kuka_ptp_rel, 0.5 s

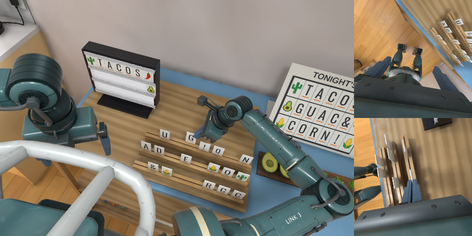R joints 46 83 -44 110 101 -72 -36, 427 -347 143, 23 39 -89, 85 -52 0, 1. L joints 131 15 -83 101 -48 98 -89, 288 -7 380, 0 0 -100, 0 -100 0, 110. Torso joints 419. Base. Camera 15 -125 832, 57 -19 -80, -24 -97 7

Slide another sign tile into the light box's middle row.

R: PTP_REL {A1 18.17, A2 -22.60, A3 -3.49, A4 -23.29, A5 -9.40, A6 -15.09, A7 -1.18}
R: GRIP(0.2)
L: PTP_REL {A1 0.05, A2 0.05, A3 0.05, A4 0.06, A5 0.05, A6 0.01, A7 0.04}
